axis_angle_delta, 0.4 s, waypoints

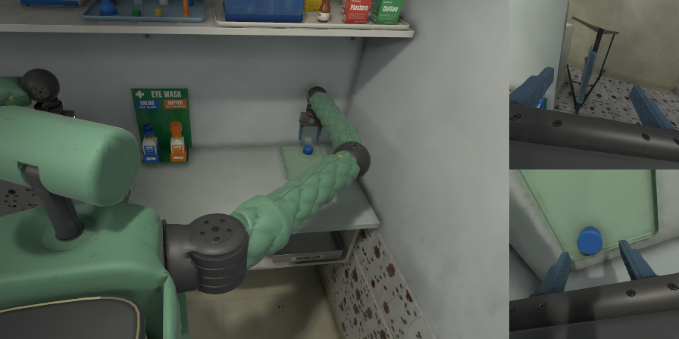R 881 -760 95, 0 1 -100, 21 98 1, 69. L 579 169 323, 0 0 -100, 0 100 0, 110. Camera -353 -207 957, 75 -19 -63, -19 -98 6

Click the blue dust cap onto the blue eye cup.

right position: 0.5 -1.1 -0.9; rotation: -0.49 -0.23 0.84 0.8
left position: 0.0 0.0 0.0
